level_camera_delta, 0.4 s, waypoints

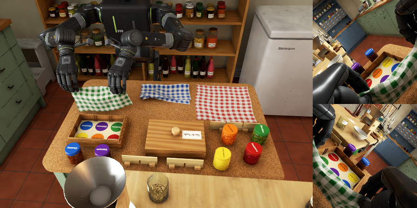R -361 602 805, 4 97 -25, 18 -25 -95, 0, tips 16 45 122, 22 58 125, 4 58 125, -12 54 122, -28 55 109. L -188 603 786, -10 97 -23, 36 25 90, 0, tips 16 -43 122, 19 -59 125, 4 -56 125, -13 -52 122, -28 -54 109. Base. Camera 1590, -2 66 75, 100 3 0

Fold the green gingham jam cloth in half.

R502511527498500500500t503521489i499485494m500493497r500501500l500501500 L504512527497499501500t503478489i501517493m500507497r500500500l500500500 B500500500
